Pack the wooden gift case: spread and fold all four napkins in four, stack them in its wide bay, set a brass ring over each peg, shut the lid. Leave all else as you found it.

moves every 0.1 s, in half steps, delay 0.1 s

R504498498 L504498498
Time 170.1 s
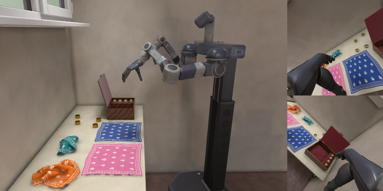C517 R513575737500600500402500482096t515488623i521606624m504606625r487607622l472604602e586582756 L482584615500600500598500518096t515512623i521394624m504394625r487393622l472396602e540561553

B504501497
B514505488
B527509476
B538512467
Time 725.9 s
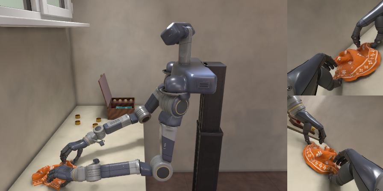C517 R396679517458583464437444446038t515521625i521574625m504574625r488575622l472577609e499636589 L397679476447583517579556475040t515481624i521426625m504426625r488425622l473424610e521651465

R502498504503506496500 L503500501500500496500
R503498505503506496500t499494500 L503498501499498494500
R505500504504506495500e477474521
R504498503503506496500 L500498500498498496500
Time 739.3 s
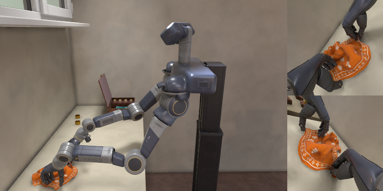C517 R394682521491599495412490454000t515536625i521549625m505550627r487547622l473548610e489626576 L393680478499600501586502449049t515485624i521421625m504421625r487421621l473419609e492638458

hold
Lt500498500i500502500m500503500r500502500l500502500
L500498500500498500500t500493500i500503500m500501500r500505500l500506500
L500498500500496500500t500498500i500502500m500501500r500502500l500502500
L497498499500492500500t500493499i500504500m500502500r500505500l500505500
L495496498500488500500t500502500i500500499m500501500r500498500l500498500
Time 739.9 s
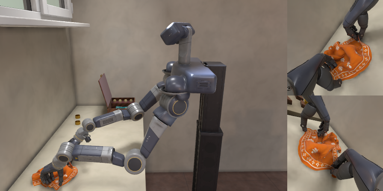C517 R394682521491599495412490454000t515536625i521549625m505550627r487547622l473548610e489626576 L393680478499600501587502451042t515481624i521424625m504423625r487425622l472423609e492638458

L495496498500484500500i500499500
L495496498501484502500i500498500
L495500498501484502500
L495502498500482500500
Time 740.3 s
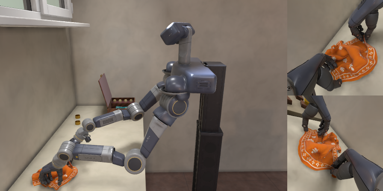C517 R394682521491599495412490454000t515536625i521549625m505550627r487547622l473548610e489626576 L391679477498600501593502463043t515482624i521423625m504424625r487423622l472421609e492638459

L497506499499484498500
L497512499497488499500
L500516500
L503514501
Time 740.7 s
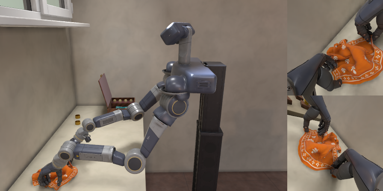C517 R394682521491599495412490454000t515536625i521549625m505550627r487547622l473548610e489626576 L390682477499600500596501471044t515482624i521423625m504424625r487423622l472421609e492638460

hold
Rm500485491 L503506501
hold
hold
Lt500495500i500504500m500504500r500504500l500503500
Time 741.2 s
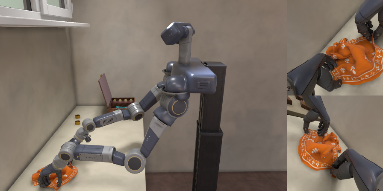C517 R394682521491599495412489454000t515537625i521550625m504550627r487547622l473548610e489626576 L390682477499600500596501472044t515483624i521423625m504424625r487423622l472421609e492638460

Li500505500r500505500l500504500
Lm500505500
Lt500495500i500505500m500505500r500505500l500504500
Lt500495500i500505500m500505500r500505500l500504500
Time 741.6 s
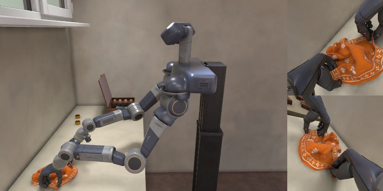C517 R394682521491599495412489454000t515537625i521550625m504550627r487547622l473548610e488626576 L390682477499600500596501472038t515482625i521429625m504430625r487428621l472425609e492638460

Lm500505500r500505500l500504500
Lt500494500i500505500m500505500r500505500l500505500
Lt500493500i500505500m500505500r500505500l500505500
Li500505500m500505500r500505500l500505500
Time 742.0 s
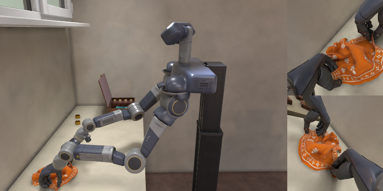C517 R394682521491599495412489454000t515537625i521550625m504550627r487547622l473548610e488626576 L390682477499600500596501472030t515480625i521435625m504436625r487435622l472431609e492638460

Lt500492499i500505500m500505500r500505500l500506500
Lt501491499i500505500m500505500r500505500l500506500
Li500505500m500505500r500505500l500506500
Lt501493500i500505500m500505500r500505500l500506500
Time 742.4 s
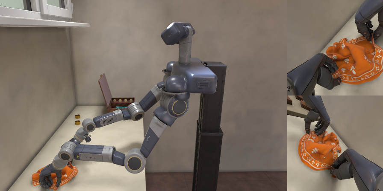C517 R394682521491599495412490454000t515537625i521550625m504550627r487547622l473548610e488626576 L390682477499600500596501472019t515475625i521441625m504442625r487441622l472438609e492638460

Lt500493500i500505500m500505500r500505500l500506500
Lt500493500i500505500m500505500r500505500l500506500
Lt500491499i500506500m500505500r500505500l500506500
Lt500491499i500506500m500505500r500505500l500506500
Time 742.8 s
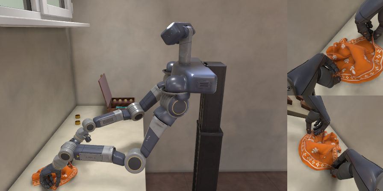C517 R394682521491599495412489454000t515537625i521550625m504550627r487547622l473548610e488626576 L390682477499600500596501472009t514471625i521447626m504448625r487447622l472446610e492638460

Lt501491499i500506499m500505500r500506500l501505500
Lt501491499i500505498
Lt501491499m500503499
Lt501495499i500501500m500501499
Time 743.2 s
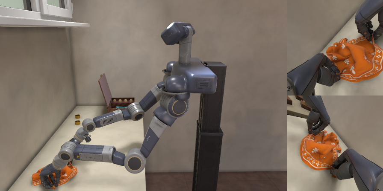C517 R394682521491599495412490454000t515537625i521550625m504550627r487547622l473548610e488626576 L390682477498600500596501471001t514468626i521452625m504451626r487452622l473450610e492638460

Lt502480493i499508497m500505497
Lt504466485i498516493m501509495
Lt506457477i497522489m501513493
hold
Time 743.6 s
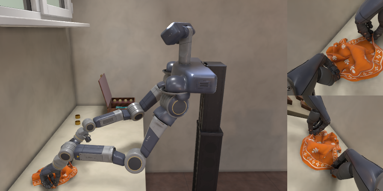C517 R394682521491599495412490454000t515537625i521550625m504550627r487547622l473548610e488626576 L390682477498600500596502471000t515466625i521452625m505452626r487453622l473451610e492638460

hold
Lt505457477i497522488
Lm501512493
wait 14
R501494502 L505502497502500499500
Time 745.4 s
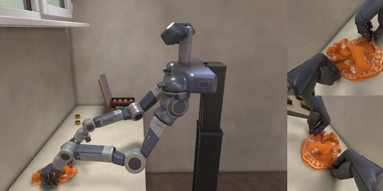C517 R394682521491599495412490454000t515537625i521550625m504550627r487547622l473548610e488626576 L390682477498600500596502471000t516465625i522451625m505453625r487453622l473451610e492638460

R502488504 L507492496
R503476505499502503500 L508480494501498502500
R506466506497504504500 L507466496501498506500t505458477
R506458508497506504500 L510456497502498508500
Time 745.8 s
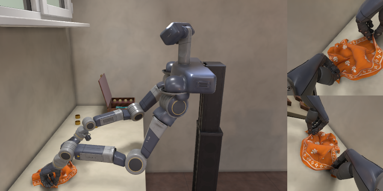C517 R394678522489599495411488455000t515536625i521550625m504550627r487547622l473548610e489628578 L391678476496600502596504472000t516464625i522451625m505453625r487453622l473451610e494639460

R507454510498506505500 L513450495502498508500
R507452510497506506500 L511450492502496508500e510504488
R506454511496506505500 L511452492502496508500
R506452511496506505500 L514454492504496507500
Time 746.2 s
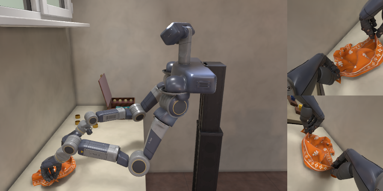C517 R395668524485599493410484460000t515536625i521550625m504550627r487547622l473548610e491630581 L393668475490599503596511475000t516463625i522450626m505454625r487453622l473451610e497641458

R508452511495506507500 L514452492506496508500
R511454512495506507500 L516452492505496509500
R511454512494508506500 L516452492505496509500
R508452511494508506500 L516454492506496508500
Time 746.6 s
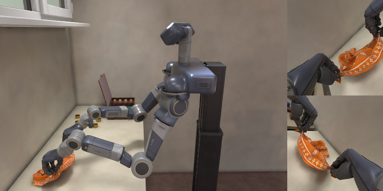C517 R396657526480597490409478466000t515536625i521550625m504550627r487547622l473548610e494632583 L395657473483598506596518479000t516463625i522450626m505454625r487453622l473451610e500642458

R509452509494506506500 L516452492506496508500
R509452509495506507500e501498511 L514452492505496509500
R509452509495508507500e498498510 L513452495505496509500
R508450507494508506500 L512452496505496509500
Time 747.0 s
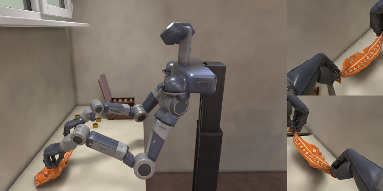C517 R398647528475596487408472471000t515537625i521550625m504550627r487547622l473548610e494632585 L398647471477597510595525483000t516463624i522450626m505454625r487453622l473451610e502643457

R508452507494506506500 L512452496505496509500
R507450505497506506500 L512450496505496509500
R509452504497508506500 L512452496502496508500
R509450504497506506500 L512452498502496508500
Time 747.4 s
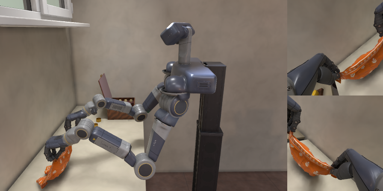C517 R399635529469594485408466478000t515537625i521550625m504550627r487547622l473548610e494632585 L400636470469594512594532487000t516463624i522450626m505454625r487453622l473451610e501643457

R509452504497506506500 L512450498505496509500
R507452505497506506500 L510450497505496509500
R507452505495506507500 L508450498504498507500
R506450503495506507500 L506450499502498508500
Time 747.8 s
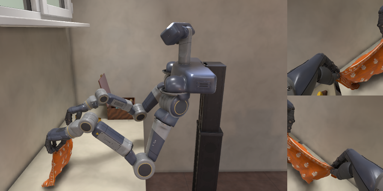C517 R400626529465592484409462483000t515536625i521550625m504550627r487547622l473548610e493631585 L401626470464592514592538490000t516462624i522450626m505453625r487453622l473451610e500642456

R504450503497504506500 L506452499502498508500
R504450503498504505500 L504450500504498507500
R504450503497504506500 L504450500504498507500
R504450503497502506500 L504450500502498508500
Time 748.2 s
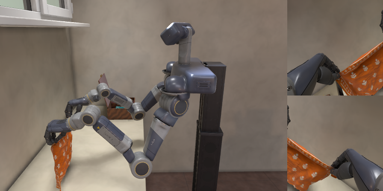C517 R400615530460590483411457487000t515537625i521550625m504550627r487547622l473548610e490628584 L402616469459590515590543492000t516462624i522450626m505453625r487453622l473451610e496640455

R504452503497502506500 L504450500502498508500
R504450503497502506500 L502450499503498505500
R504450503497502506500 L503452501503500505500
R504456503498502505500e486480503 L503456501501500506500e482482487
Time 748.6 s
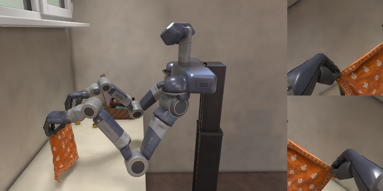C517 R400605530455588481412453489000t515537625i521550625m504550627r487547622l473548610e487625584 L402605469454587517588547494000t516462624i522450626m505453625r487453622l473451610e492636453

R504462503498502505500e487482505 L503460501501500506500
R504470503 L504470500
R504480503499500503500 L503480501501500502500
R503488501499500503500 L503488501
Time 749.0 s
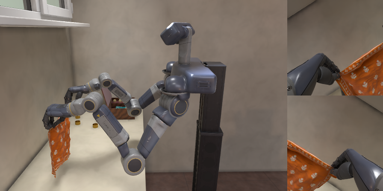C517 R400598530453586481414451490000t515537625i521550625m504550627r487547622l473548610e485622584 L402599469452586517587550494000t516462624i522450626m505453625r487453622l473451610e489633451

hold
hold
hold
hold
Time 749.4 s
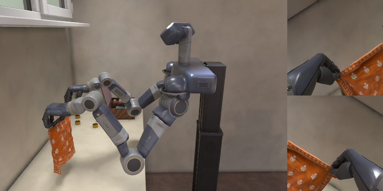C517 R400598530452586481414450490000t515537625i521550625m504550627r487547622l473548610e485622584 L402598469452586517587550495000t516462624i522450626m505453625r487453622l473451610e489633451

hold
hold
hold
hold
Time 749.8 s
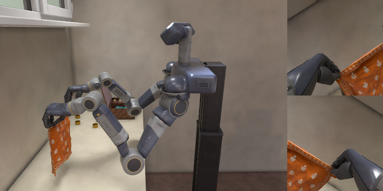C517 R400598530452586481414450490000t515537625i521550625m504550627r487547622l473548610e485622584 L402598469452586517587550495000t516462624i522450626m505453625r487453622l473451610e489633451

hold
hold
hold
hold
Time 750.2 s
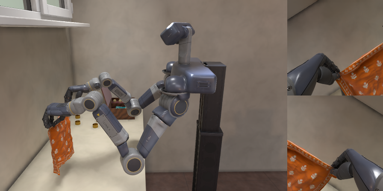C517 R400598530452586481414450490000t515537625i521550625m504550627r487547622l473548610e485622584 L402598469452586517587550495000t516462624i522450626m505453625r487453622l473451610e489633451

hold
hold
hold
hold
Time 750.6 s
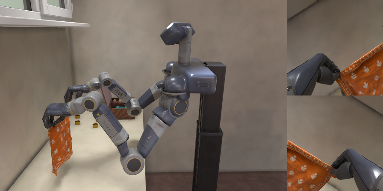C517 R400598530452586481414450490000t515537625i521550625m504550627r487547622l473548610e485622584 L402598469452586517587550495000t516462624i522450626m505453625r487453622l473451610e489633451

hold
hold
hold
hold
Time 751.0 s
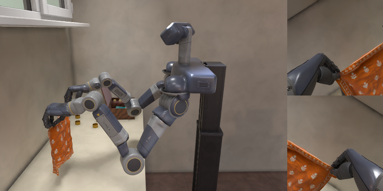C517 R400598530452586481414450490000t515537625i521550625m504550627r487547622l473548610e485622584 L402598469452586517587550495000t516462624i522450626m505453625r487453622l473451610e489633451

hold
B499498500
B498491500
B496480500
B493469500
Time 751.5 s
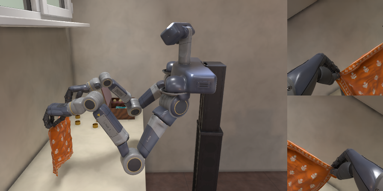C517 R401598532453586481414450490000t515537625i521550625m504550627r487547622l473548610e486622588 L403599471452586518587550495000t516462624i522450626m505453625r487453622l473451610e490633455

B490460500
B489453500
B488446500
B486441500
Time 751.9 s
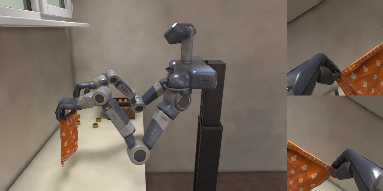C517 R408598554452586481414450490000t515537625i521550625m504550627r487547622l473548610e493622608 L410598492452586517586550494000t516462624i522450626m505453625r487453622l473451610e497633475

B485437500
B485435500
B485435500
B485437500
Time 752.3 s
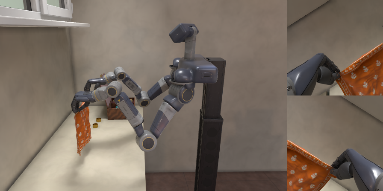C517 R418598581452586481414450490000t515537625i521550625m504550627r487547622l473548610e503622635 L420598519452586517587550495000t516462624i522450626m505453625r487453622l473451610e507633502

B486440500
B487444501
B488450501
B490458500
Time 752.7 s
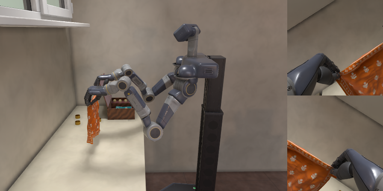C517 R426598605452586480414450490000t515537625i521550625m504550627r487547622l473548610e511622658 L428598543452586517587550495000t516462624i522450626m505453625r487453622l473451610e516633526

B492467499
B495476500
B497487500
hold
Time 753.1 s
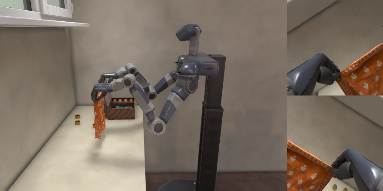C517 R430598616452586480414450490000t515537625i521550625m504550627r487547622l473548610e515622669 L432598555452586517586550495000t516462624i522450626m505453625r487453622l473451610e519633537

hold
hold
hold
R504498507
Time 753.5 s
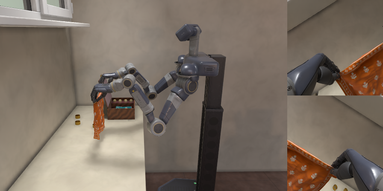C517 R430598614452586481414450490000t515537625i521550625m504550627r487547622l473548610e515622669 L432598553452586517587550495000t516462624i522450626m505453625r487453622l473451610e519633536

hold
hold
hold
hold
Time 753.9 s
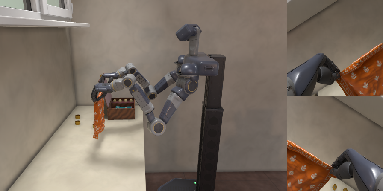C517 R430598615452586481414450490000t515537625i521550625m504550627r487547622l473548610e515622669 L432598554452586517587550495000t516462624i522450626m505453625r487453622l473451610e519633536

R510498502 L510500502
R517500502 L517502502
R524500503 L524504503
R531500504 L530508502
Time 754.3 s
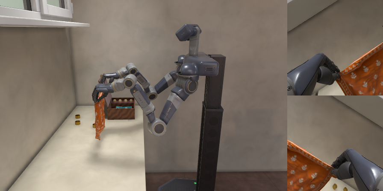C517 R433598615452586481414450490000t515537625i521550625m504550627r487547622l473548610e516623669 L435599554452586517586550495000t516462624i522450626m505453625r487453622l473451610e521635537

R538502503499500498500 L538510503499500498500
R542502502 L542510502
R544500501 L542510502
R544500501 L542512502
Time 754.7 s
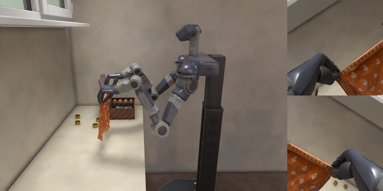C517 R442599615453586480414450490000t515537625i521550625m504550627r487547622l473548610e519627670 L444602554452586517587549495000t516462624i522450626m505453625r487453622l473451610e526639538

R544502501501500497500 L542512502501500497500
R544502501 L542512502
R544500501 L542510502
R542502502 L545512503499500498500
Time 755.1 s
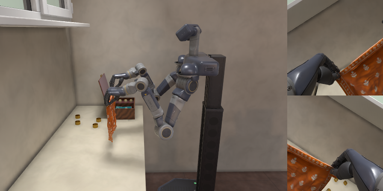C517 R450599615454587481413451490000t515537625i521550625m504550627r487547622l473548610e521630669 L452604554453587517587549495000t516462624i522450626m505453625r487453622l473451610e532642540

R542502502 L543512504
R544500501501500497500 L542510502
R544500501 L542510502
R542500502 L542512502499500498500
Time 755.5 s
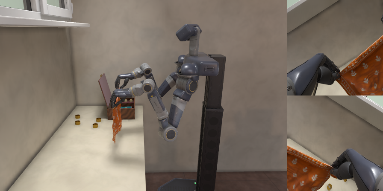C517 R460600616455587481413452490000t515537625i521550625m504550627r487547622l473548610e524632669 L462607555453587517588548495000t516462624i522450626m505453625r487453622l473451610e538646542

R538502503e506506506 L538510503
R533500503499500498500e503502505 L533508503
R524500503 L526506502
R519500501 L519504501
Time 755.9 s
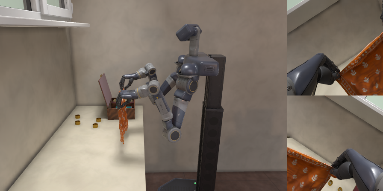C517 R466600616455587481412453490000t515537625i521550625m504550627r487547622l473548610e525633670 L468609555454587516588548495000t516462624i522450626m505453625r487453622l473451610e543648544

hold
hold
hold
hold
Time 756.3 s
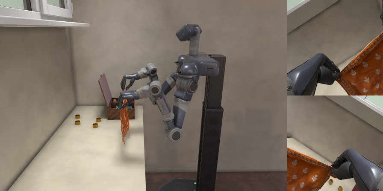C517 R467600616455587481412453490000t515537625i521550625m504550627r487547622l473548610e525633669 L468610555454587516588547495000t516462624i522450626m505453625r487453622l473451610e544648545

hold
hold
hold
R503498501
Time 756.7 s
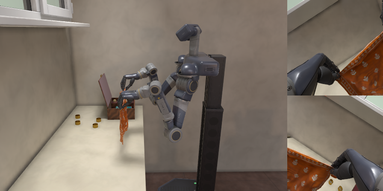C517 R467600616455587481412453490000t515537625i521550625m504550627r487547622l473548610e525633669 L468609555454587516588547495000t516462624i522450626m505453625r487453622l473451610e544648545

hold
hold
hold
hold
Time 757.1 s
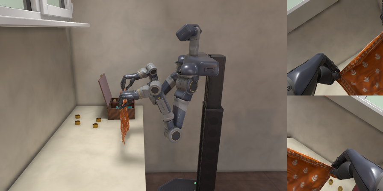C517 R467600616455587481412453490000t515537625i521550625m504550627r487547622l473548610e525633669 L468609555454587516588547495000t516462624i522450626m505453625r487453622l473451610e544648545

hold
hold
hold
hold
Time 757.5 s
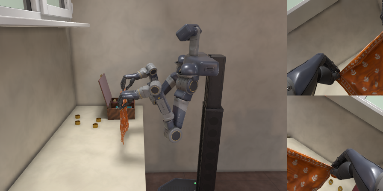C517 R467600616455587481412453490000t515537625i521550625m504550627r487547622l473548610e525633669 L468609555454587516588547495000t516462624i522450626m505453625r487453622l473451610e544648545

hold
R503502505 L504500503
R502504508 L504500507
R502508512 L502500512
R504514516500502500500 L501500515
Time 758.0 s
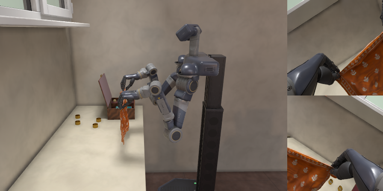C517 R467601617455587481412453490000t515537625i521550625m504550627r487547622l473548610e527634670 L469610556454587517588547495000t516462624i522450626m505453625r487453622l473451610e544649545

R502518517 L502502517
R502522517500504500500 L504502516
R503524514 L502504512
R503526510500504500500 L501504511
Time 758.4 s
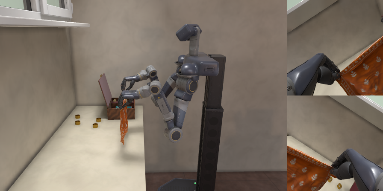C517 R467606621455588482412453492000t515537625i521550625m504550627r487547622l473548610e532638672 L468611559454587516588547495000t516462624i522450626m505453625r487453622l473451610e545649547

R501526506500506500500 L501506506502500499500
R502528504500506500500 L500506504501500497500
R499528503500506500500 L499506503
R498528501501506497500 L498506501499500498500
